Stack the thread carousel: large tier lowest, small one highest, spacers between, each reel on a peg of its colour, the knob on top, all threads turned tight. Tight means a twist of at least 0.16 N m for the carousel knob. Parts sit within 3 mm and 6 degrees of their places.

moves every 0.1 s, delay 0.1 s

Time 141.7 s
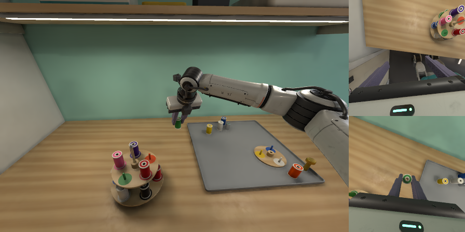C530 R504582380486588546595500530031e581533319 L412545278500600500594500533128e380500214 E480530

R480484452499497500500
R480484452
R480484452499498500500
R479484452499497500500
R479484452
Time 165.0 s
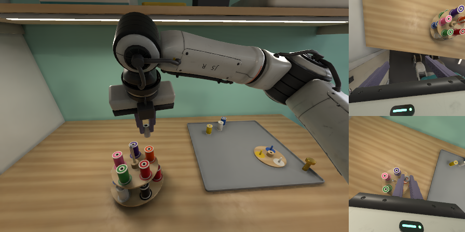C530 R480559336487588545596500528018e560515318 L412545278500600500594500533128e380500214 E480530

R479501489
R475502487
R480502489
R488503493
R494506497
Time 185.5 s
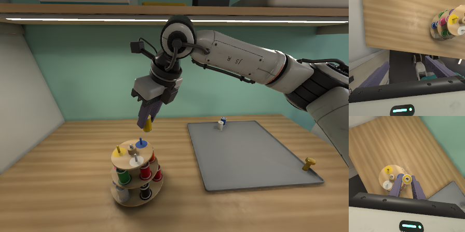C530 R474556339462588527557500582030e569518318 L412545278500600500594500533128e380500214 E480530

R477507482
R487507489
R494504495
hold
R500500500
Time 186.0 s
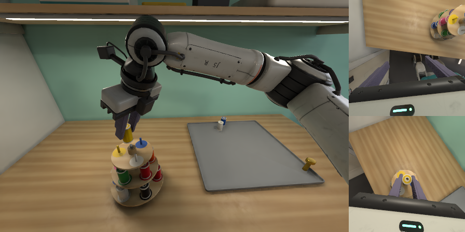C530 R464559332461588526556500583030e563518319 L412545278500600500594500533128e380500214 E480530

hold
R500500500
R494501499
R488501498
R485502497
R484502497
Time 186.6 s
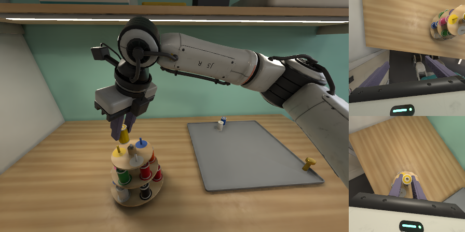C530 R460559331461588526556500583030e559518319 L412545278500600500594500533128e380500214 E480530

R488504498
R493506499
R497508499e500500500
R499510499
R500514500
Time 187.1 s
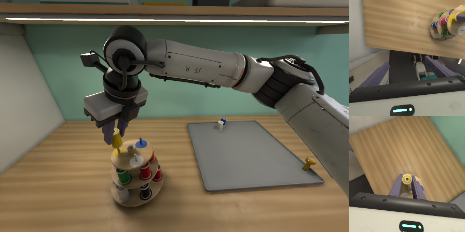C530 R456563330461588526556500583030e556518319 L412545278500600500594500533128e380500214 E480530

R500518500
R500515500
R500509500500500500512
R500504500
R500502500
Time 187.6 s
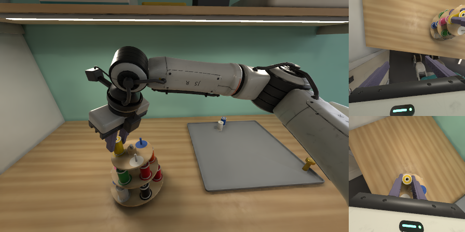C530 R456569330461588526556500583030e556521320 L412545278500600500594500533128e380500214 E480530

hold
hold
hold
R500493500
R501484500
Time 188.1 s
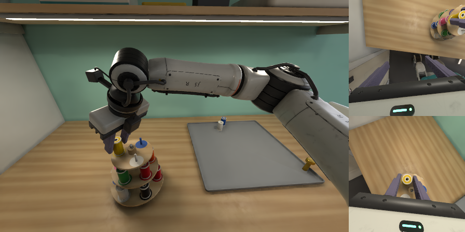C530 R456569330461588526556500583042e556521320 L412545278500600500594500533128e380500214 E480530

R502471502
R506463506
R520475516500505501500
R534492528501510502500
R540506535502511502500
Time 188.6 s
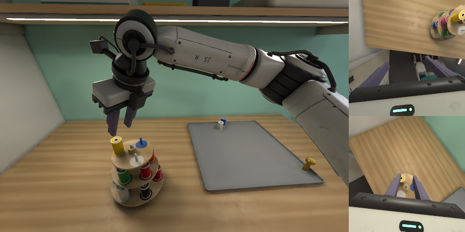C530 R465556337462588530562500579042e563516318 L412545278500600500594500533128e380500214 E480530

R541513535501511501500
R541516534501511501500
R540516533502511501500
R541515534502511501500e531509494
R541515534501511501500
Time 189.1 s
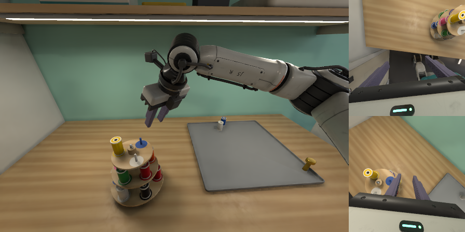C530 R490565358467585541578500562042e582523317 L412545278500600500594500533128e380500214 E480530

R541514534502511501500
R541516534502511501500
R541515534502511501500
R541515534502511501500
R541515534502511500500
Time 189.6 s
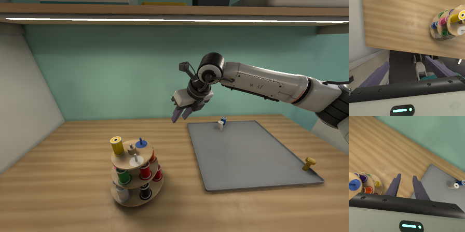C530 R511572375474583549589501546042e596530312 L412545278500600500594500533128e380500214 E480530

R541515533502511500500e514506493
R541515533502511501500e513505493
R541514534502511501500
R541515534502511501500
R541516533503511500500
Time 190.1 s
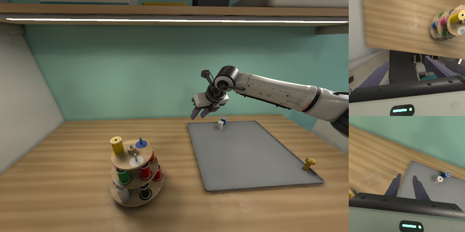C530 R534581394484582556596501527042e603535309 L412545278500600500594500533128e380500214 E480530

R542515533503511500500
R542515533502511500500
R542515533502511500500
R541514533503511500500
R541514533503511500500e493504505
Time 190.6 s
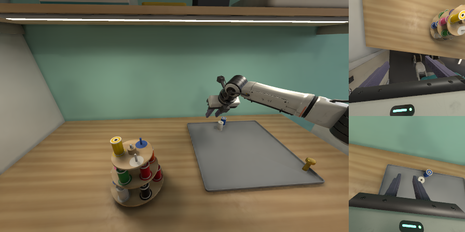C530 R558590412496579561600500506042e603539309 L412545278500600500594500533128e380500214 E480530

R540514533503511500500e489503508
R538514531502510500500
R534513528502509500500
R525508521502507499500
R515505512502504499500
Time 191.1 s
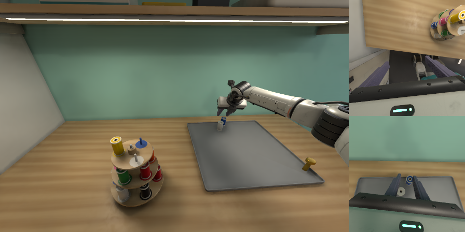C530 R578597427508578563599500488042e596542313 L412545278500600500594500533128e380500214 E480530

R506501506
hold
hold
R499500500
R500501500
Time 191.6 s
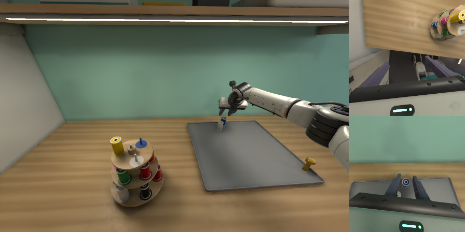C530 R580597429508577564599500487042e595542314 L412545278500600500594500533128e380500214 E480530

R500506500
R499513499
R499520499
R499524500
R500520500
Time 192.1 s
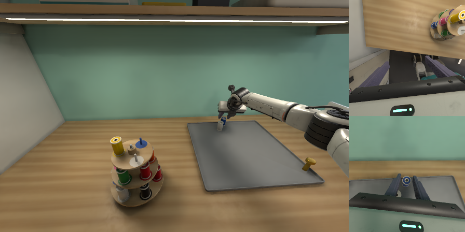C530 R579607429509577564599500487042e594545314 L412545278500600500594500533128e380500214 E480530

R500512500
R500505500
R500501500
hold
R501500500500501500481
R500500500
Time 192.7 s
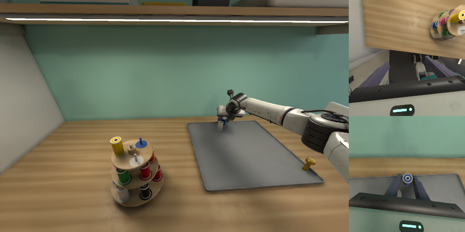C530 R580609429509577564599500487042e594547314 L412545278500600500594500533128e380500214 E480530

hold
hold
hold
hold
hold
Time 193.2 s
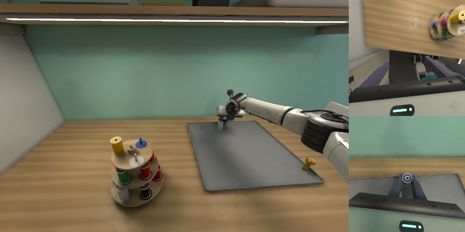C530 R579609429509577564599500486031e594547314 L412545278500600500594500533128e380500214 E480530

hold
R500494500
R498486500
R487479499500499500500
R473477498
R461479498500498500500
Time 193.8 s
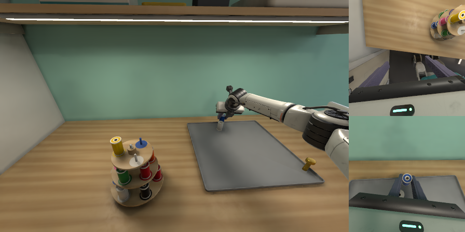C530 R573601428508576564599500487031e593544315 L412545278500600500594500533128e380500214 E480530

R453484497
R450486495500498500500
R450486493500498500500e481490507 Le500500499
R451485488500497500500
R453485483
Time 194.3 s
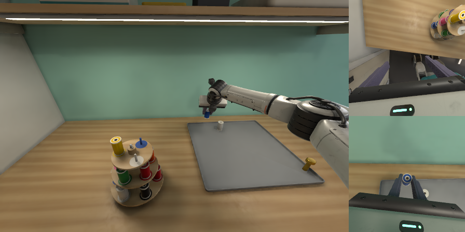C530 R547592425506576564600500492031e584539318 L412545278500600500594500533128e380500214 E480530

R457486477499498501500
R459485473499497500500
R463484468
R465484465500498500500
R467485463500498501500
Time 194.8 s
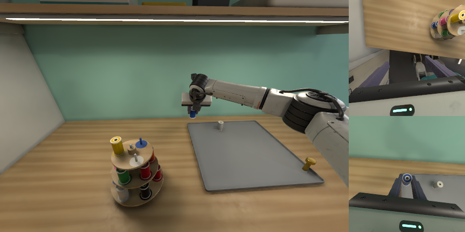C530 R524583409503576565600500496031e581534319 L412545278500600500594500533128e380500214 E480530

R468486462499498500500e495488500
R468485463499498500500
R468485462499498500500
R468485462499498500500
R469484462499498500500
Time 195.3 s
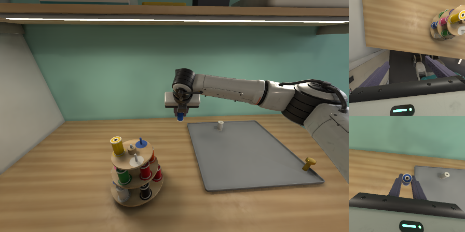C530 R506575388500576564600500499031e577528319 L412545278500600500594500533128e380500214 E480530

R468485462500498500500
R468486463500498500500
R468485463499497500500e476485500
R468485462
R468485462500498500500
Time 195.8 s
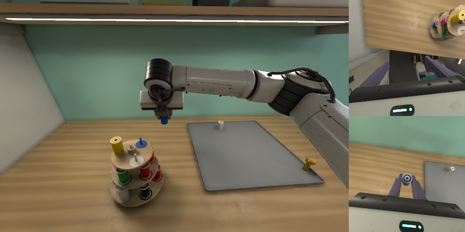C530 R488566367498577564600500504031e564522320 L412545278500600500594500533128e380500214 E480530

R468485462500498500500
R471485465500498500500
R474487469500498500500
R481491478
R488495487499499500500
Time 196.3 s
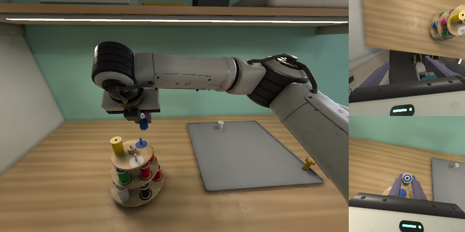C530 R473559349496576564600500507031e550516318 L412545278500600500594500533128e380500214 E480530

R495498494
hold
R500500500
hold
R500500499
R501501495
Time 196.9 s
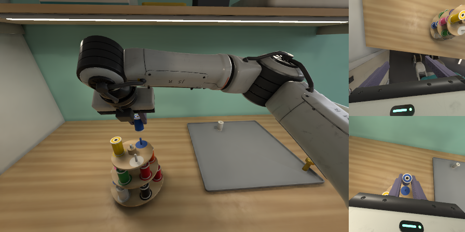C530 R472558348495577564600500508031e548516318 L412545278500600500594500533128e380500214 E480530

R503501490
R503501487e502491497
R503502487e502486495
R502505490e501492497
R501507494
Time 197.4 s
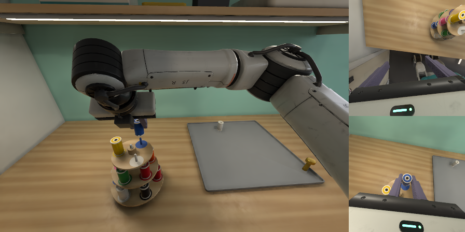C530 R473560342495577564600500508031e549512316 L412545278500600500594500533128e380500214 E480530

R501509497
R500511499
R500514500
R500517500
R500514500
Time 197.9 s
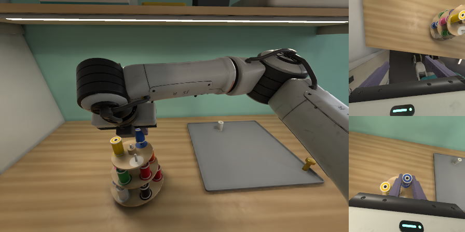C530 R473567341495577564600500508031e549515317 L412545278500600500594500533128e380500214 E480530

R500509500500500500511
R500505500
hold
hold
hold
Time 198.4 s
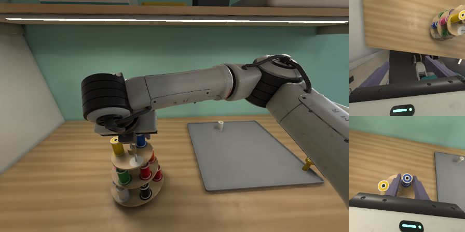C530 R473569341495577564600500508042e549516318 L412545278500600500594500533128e380500214 E480530

hold
R500493500
R500484500
R502472501
R506465504
R519476515499500500500
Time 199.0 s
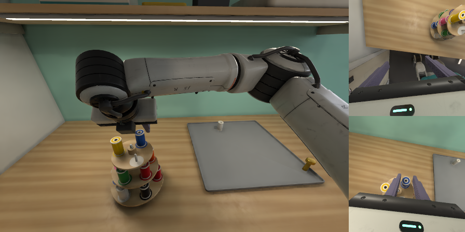C530 R474558342495577564600500508042e551512316 L412545278500600500594500533128e380500214 E480530

R532494526498500500500
R538508531498499500500
R538516530498499500500
R538518530498499499500e541514500
R538518530498499499500e539513497
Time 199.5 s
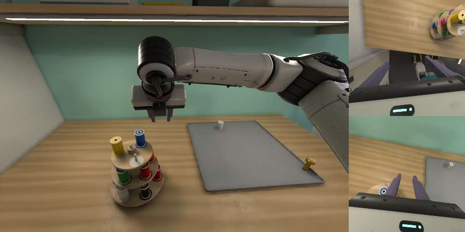C530 R494562357494579561600500509042e573517318 L412545278500600500594500533128e380500214 E480530

R538519530497500500500e537516496
R539519530497500500500e534515494
R539518530498499500500
R538517530498499500500
R538518530498499499500
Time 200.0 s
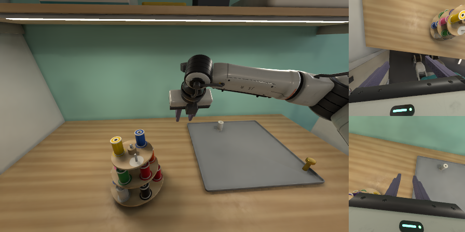C530 R516572374493582556599501511042e592526314 L412545278500600500594500533128e380500214 E480530

R538519530498499499500
R538518530498500500500
R538518530498500500500
R538518530498499499500
R538518530498499499500
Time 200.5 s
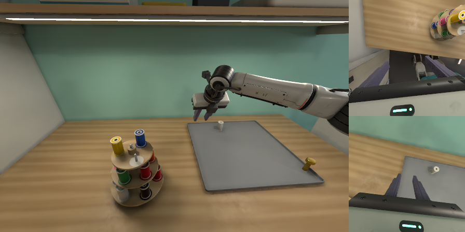C530 R537582391494585552599500512042e601533310 L412545278500600500594500533128e380500214 E480530

R539518530498500500500e506506497
R539518530498500500500e503503498
R538517531498499500500
R537517530
R535517528499499499500
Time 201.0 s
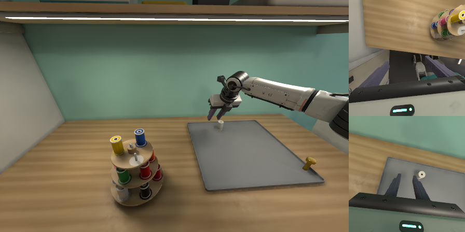C530 R559592407493587548599501514042e602536310 L412544278500600500594500533128e380500214 E480530

R532515525498499499500
R522510518
R513506511
R506503505
hold
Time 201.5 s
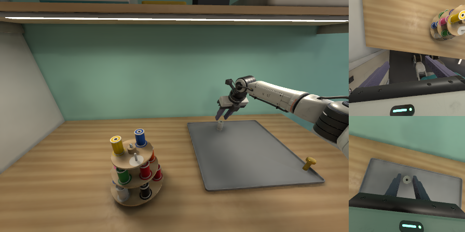C530 R570597416493588546599500515042e597538313 L412544278500600500594500533128e380500214 E480530

hold
hold
R501505500
R501512500
R501520500
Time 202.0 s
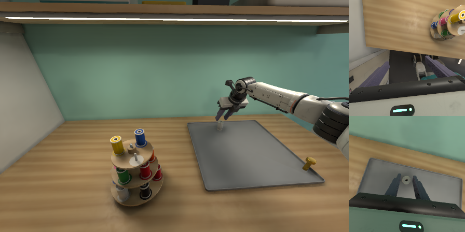C530 R571600416493588547599500514042e597539312 L412544278500600500594500533128e380500214 E480530

R500525500
R500520500
R500511500
R500504500
hold
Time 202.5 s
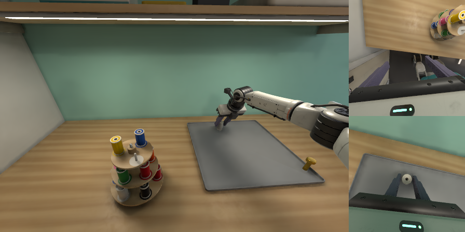C530 R571608416493588547599500514042e597543313 L412544278500600500594500533128e380500214 E480530

hold
R500500500500500500482
hold
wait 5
R499500500500500500492
hold
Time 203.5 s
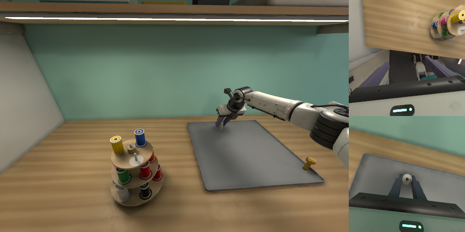C530 R571608416493588547599500514030e597543313 L412544278500600500594500533128e380500214 E480530

hold
hold
R500494500
R499487499
R492479491500499500500
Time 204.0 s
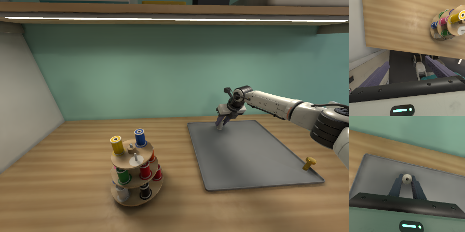C530 R570606416493588547599500514030e597542312 L412544278500600500594500533128e380500214 E480530

R483475481500498500500
R475477472499497500500
R468481466499495500500
R466483464499495500500
R466484463499495500500
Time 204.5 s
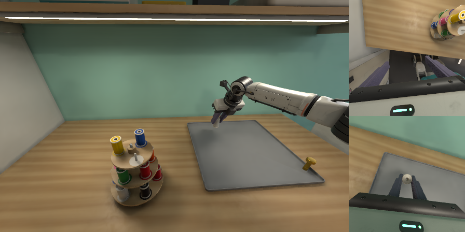C530 R556594400490588546598499521030e605537307 L412544278500600500594500533128e380500214 E480530

R466484463499495500500e506491495
R466485463499495500500e503490497
R466485463499495501500
R466485464499495501500
R466484464499496500500
